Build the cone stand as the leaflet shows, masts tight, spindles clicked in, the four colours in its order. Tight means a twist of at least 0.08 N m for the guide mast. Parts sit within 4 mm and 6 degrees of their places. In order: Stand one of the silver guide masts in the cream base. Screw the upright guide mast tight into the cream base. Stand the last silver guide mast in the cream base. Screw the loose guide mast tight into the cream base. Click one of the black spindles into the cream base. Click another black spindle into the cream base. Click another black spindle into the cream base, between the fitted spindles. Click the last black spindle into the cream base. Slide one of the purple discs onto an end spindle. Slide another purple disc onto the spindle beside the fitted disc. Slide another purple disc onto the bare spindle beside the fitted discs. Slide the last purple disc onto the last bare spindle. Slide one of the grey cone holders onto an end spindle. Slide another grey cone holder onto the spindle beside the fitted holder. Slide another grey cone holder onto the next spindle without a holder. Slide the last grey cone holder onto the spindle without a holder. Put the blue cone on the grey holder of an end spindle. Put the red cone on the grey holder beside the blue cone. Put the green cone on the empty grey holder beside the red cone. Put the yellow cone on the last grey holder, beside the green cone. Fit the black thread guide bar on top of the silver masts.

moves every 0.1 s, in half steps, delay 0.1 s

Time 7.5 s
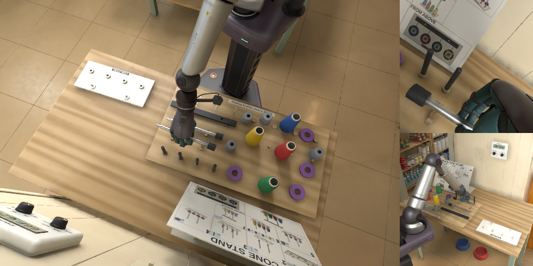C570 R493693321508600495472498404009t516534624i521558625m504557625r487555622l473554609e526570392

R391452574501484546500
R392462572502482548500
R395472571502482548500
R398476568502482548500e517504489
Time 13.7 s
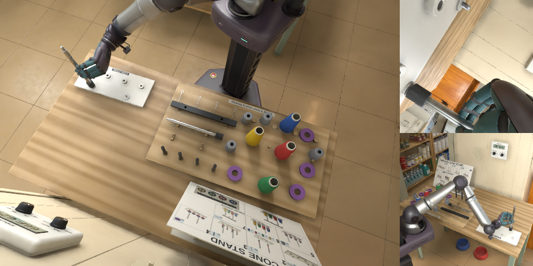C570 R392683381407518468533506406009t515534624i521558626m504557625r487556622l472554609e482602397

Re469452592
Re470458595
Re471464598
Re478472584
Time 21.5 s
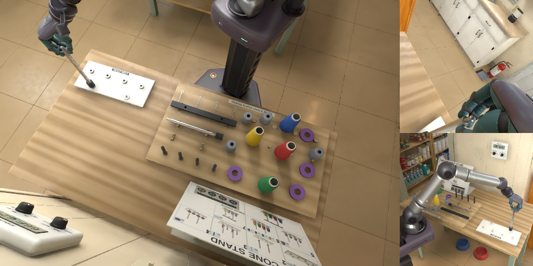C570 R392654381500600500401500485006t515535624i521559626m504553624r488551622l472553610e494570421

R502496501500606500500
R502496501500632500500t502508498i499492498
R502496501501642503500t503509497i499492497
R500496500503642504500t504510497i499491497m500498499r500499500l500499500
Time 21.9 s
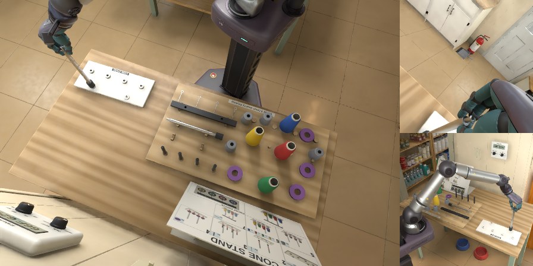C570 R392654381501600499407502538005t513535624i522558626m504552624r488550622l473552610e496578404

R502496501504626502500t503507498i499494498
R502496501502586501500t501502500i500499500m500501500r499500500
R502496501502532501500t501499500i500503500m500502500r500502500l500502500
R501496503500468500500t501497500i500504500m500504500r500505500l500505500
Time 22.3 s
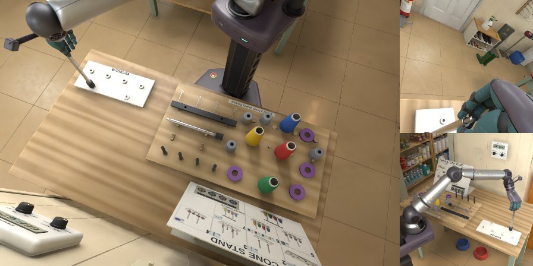C570 R392654381500600500447500585006t512534624i521558626m504552624r487550622l473552610e489592396

R503496504500416500500t501496500i500505500m500505500r501506500l500506500
R503498504500380500500r500504500
R505500503500364500500t502506500i500494500m500497501r500497500l500497500e536396594
R506500501500358500500i500494500m500497501
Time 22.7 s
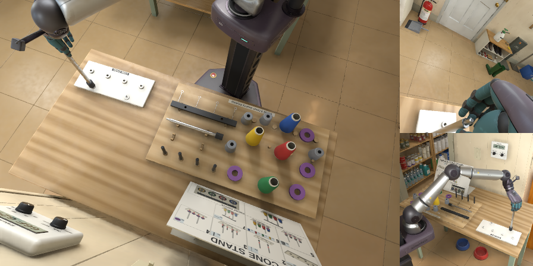C570 R391654381501600500417500556015t513530624i521563626m504557624r488555622l473557610e496578403

R504500500499362502500i500493499m500496500
R502496501500394504500t501502500i499497499m500500499r500498500l500498500
Rt500506498i499494498m500500499
Rt500510496i499492497m500499499
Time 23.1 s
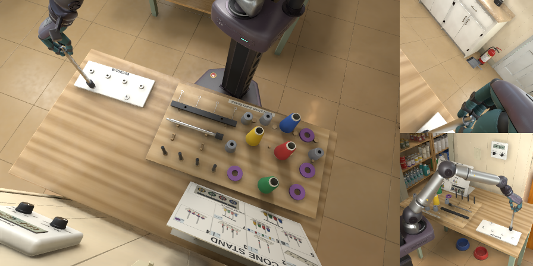C570 R392655381500600501400501491007t515534625i521559626m504553624r488551622l473553610e494570421

R502496501499496502500t500512496i500491497
R502496501498532499500m500498500r500499500
R502496501498576499500
R502496501500614500500i499491497
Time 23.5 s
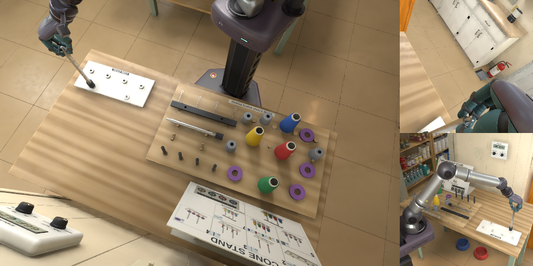C570 R392655381500600500400500492005t514536624i522558626m504552624r488550622l473552610e495571417

R502496501502636501500
R502494501504642502500
R501494503504640502500
R501494503504616502500t502506499i499496499
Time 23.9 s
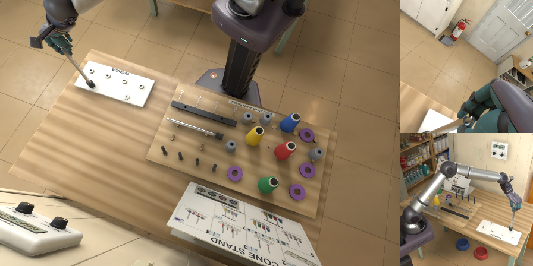C570 R392654381501600500419501559005t512536624i522558626m504552625r488549622l473552610e494584399

R504496502502576501500t501501500i500501500m500499500
R503496504500520500500t501499500i500503500m500502500r500502500l500502500
R503496504500456500500t501497500i500505500m500504500r500505500l500505500e524452519
R503498504500408500500t501496500i500505500m500505500r500506500l500506500
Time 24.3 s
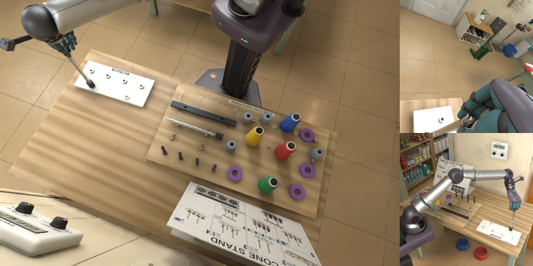C570 R392654381500600500448500586007t511534624i522559626m504553625r488550622l473553610e489593395

R503498504500374500500t501497499m500504500r500504500l500504500
R504500502500360500500t503503500i499494500m500496501r500497500l500496500
R504500500500358500500t503502500m500495500
R504500500499366502500t502501500i500493499m500495500
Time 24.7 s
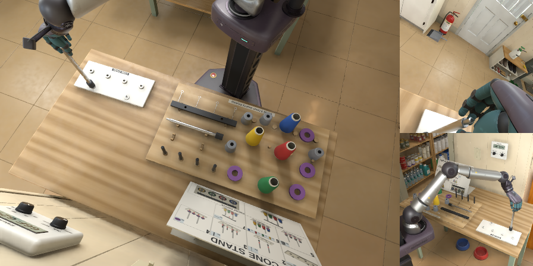C570 R391654381501600500406501535011t513532624i521560626m504555626r488553622l472555610e497574409

R504496500498404504500t501502500i500497499m500499499r500497500l500497499
Rt501506499i500495498m500499499
Rt501510498i499493498m500498499
R503496499499500502500t501510497i499492497
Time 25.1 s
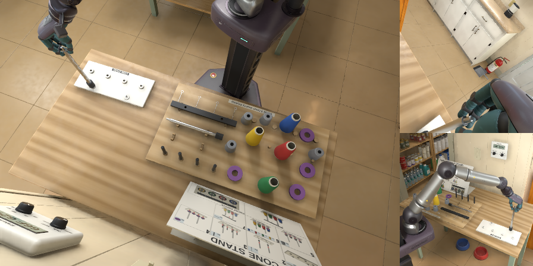C570 R392654381500600501401500486007t515534624i521559626m504552625r488549622l473551609e495570421

R503498499500540500500t501505499i500493498m500499500
R502498501500582500500t501503499i500494498m500501500
R503498499500620500500t501504499i500494498e514550379
R502496501502638501500t502505498i499493498
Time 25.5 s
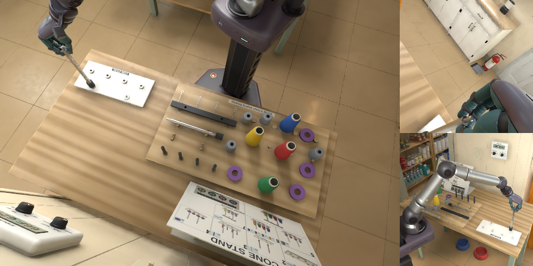C570 R392654381501600500400501509005t514535624i521559626m504551624r488549622l473551609e497573411

R502496501502642501500t503507498m500499500
R500496500504638502500
R502496501504610502500t502504499i500497499
R503496499502568501500t500501500i500501500m500501500
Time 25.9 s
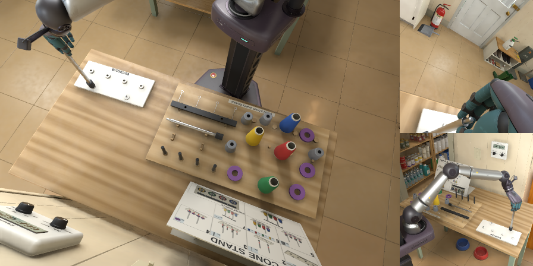C570 R391654381501600500434501575006t513534624i521557626m504551625r488549622l473551609e491589397

R504496502500506500500t501498500i500503500m500503500r500503500l500503500
R503498504500446500500t501496500i500505500m500505500r500505500l500505500
R503498504500400500500t501496500i500505500r500505500l500505500
R503498504500372500500m500503500
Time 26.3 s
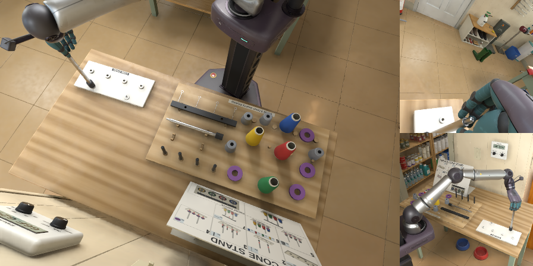C570 R391654381500600500435500576013t513531624i521561626m504555625r488553622l473555609e493585398

R504500502500360500500t502507500i500493499m500496500r500497500l500497500
R504500502499358502500t502507500i500493499r500497500
R504498500498372504500t502506500i500493499
R504494502498412504500t501502499i500499499m500501500
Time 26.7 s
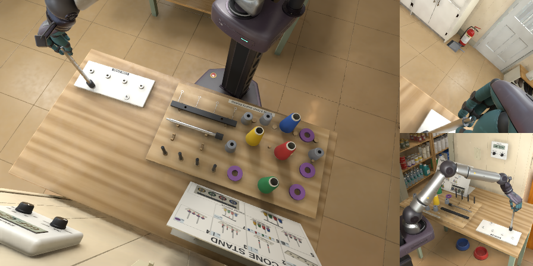C570 R392655381502600501401502513007t515534625i521559626m504553625r488551622l473553609e496572414

R502494501498452504500t500506498i499496499m500501500
Rt500510497i499493498m501499500
Rt500511497i499492498m501498499
Rt501511497i500492497m500497499r500499500
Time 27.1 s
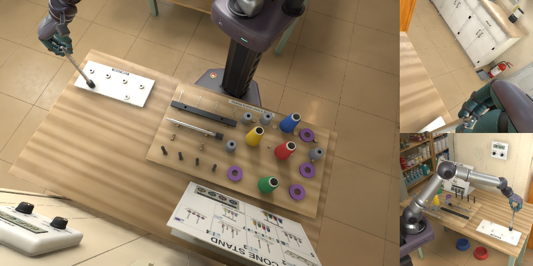C570 R392654381500600500401500484006t515535624i521559626m504553625r488551622l473553609e494570421

Rt500508498i500493498m500498499
hold
hold
Rm500499500
R502496501
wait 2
R502498501500540500500e511510454
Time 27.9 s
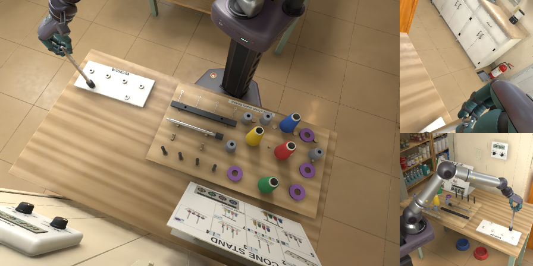C570 R392654381500600500401500484006t515535624i521559626m504552625r488550622l473553609e494570422

R502498501500582500500
R502496501502620501500
R502496501502638501500t501509497
R502494501504642502500t502510497i499493498m500498499
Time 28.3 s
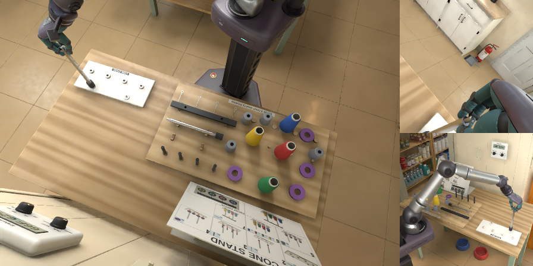C570 R392654381501600499403501525005t513535624i521558626m504552625r488550622l473553609e497576406

R501494503504640502500t503511496i499492497
R502496501504614502500t502506499i500497499m500499500
R504496502502572501500t501500500i500501500m501500500
R503496504502512501500t501498500i500503500m500502500r500502500l500502500
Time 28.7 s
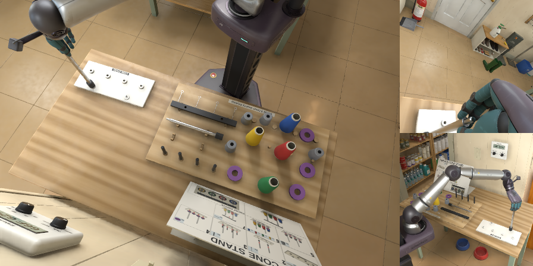C570 R391654381500600500443500582006t511534624i521557626m504553626r488550622l473553609e490592395

R503496504500452500500t501496500i500505500m500504500r500505500l500505500
R503498504500404500500t501495500i500506500m500510500r500508499l500507500e549404544
R504498502500374500500t502496500i500503500m500509500r500508500l500507500
R505500503500360500500t503507500i500494500m500495500r500496500l500496500
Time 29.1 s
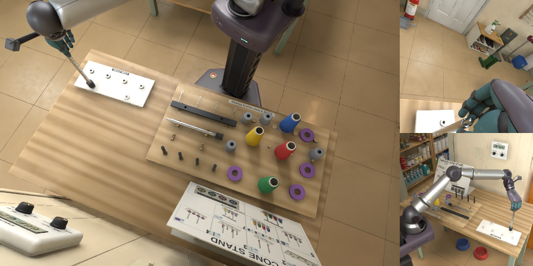C570 R391654381500600500425500567017t513530624i521563626m504560626r488556621l473558609e495581400

R506500501500356500500t502508500i500494500m500494500r500496501l500496500
R504498500499368502500i500493500m500494500r500495500l500496500
R502496501498408504500t500502499i500497499m500496499r500497500l500497500
R502496501498450504500t500505498i499495498m500498499r500497500
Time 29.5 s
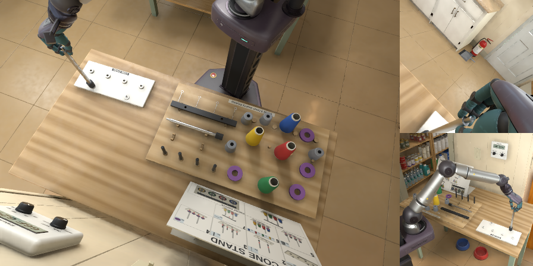C570 R392654381501600501400501498008t515535625i522559627m504555626r487553622l473555609e495571418

R502496501t500510497i499493497m500498499
R502496501499504502500t501513496i499492497m500498498
R501498503500546500500
R501498503500588500500t501510497m500498499
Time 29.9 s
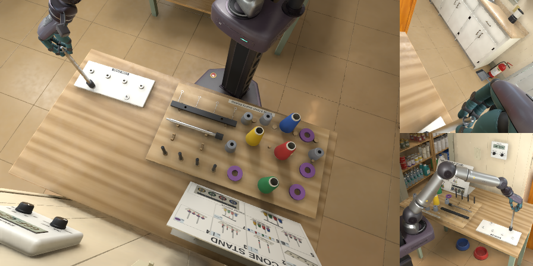C570 R392654381500600500401500487006t515536624i521559626m504553625r487551622l473553609e495570419

R502496501500622500500t501508498i500494498m500499500
R502496501502638501500t501509498i500493498
R502496501503640504500t502510497e467602399
R501496503504636502500i499493498
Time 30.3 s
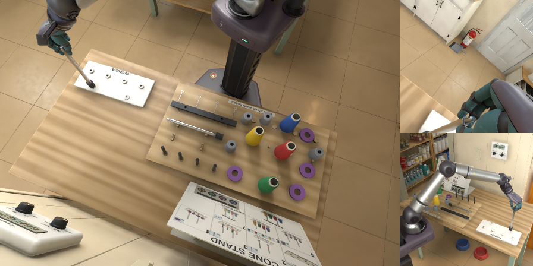C570 R392654381501600499412501547006t513535625i522558626m504553625r487551622l473553609e496581400

R501496503502606501500t502505499i499497499m500499500
Rt501500500i500501500m500501500
R503496504500500500500t501497500i500504500m500503500r500503500l500503500
R503498504500440500500t501496500i500506500m500505500r500505500l500505500
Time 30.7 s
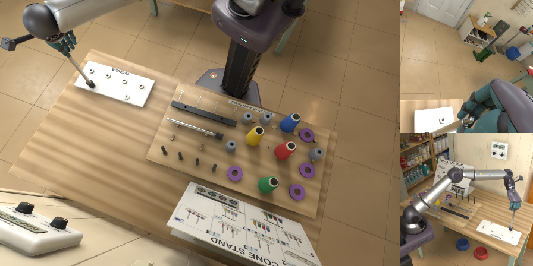C570 R391654381500600500449500586008t512534625i522558626m504554625r487551622l473553609e489593395

R503498504500394500500t501496500m500504500r500505500l500505500
R505500503500368500500i500502500
R506500501500358500500t502508500i499494500m500495501r500496500l500496500
R504502500500358500500m500496501l500496500
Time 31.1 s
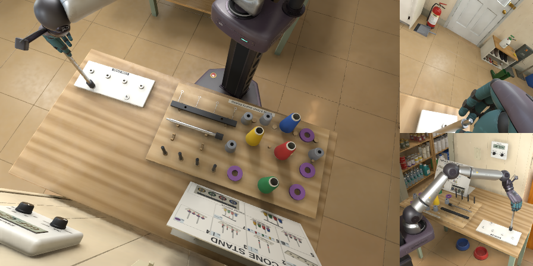C570 R391654381501600500412501548016t513530625i522563626m504558625r487556622l473558609e497577404

R503498499499374502500i500494500m500495500l500496500
R502496501498416504500t501504499i500497499m500499499l500498500
Rt500507498i500494498m500498499r500499500
Rt500512496i499492497m501498499
